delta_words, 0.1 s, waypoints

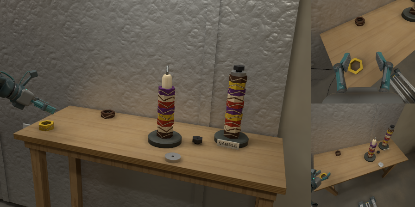R -410 407 1151, 65 57 50, 61 0 -79, 70. Camera 506, 1 31 95, 100 -3 0

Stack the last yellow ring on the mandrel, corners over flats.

R left 34 down 34 away 12 ccw 6
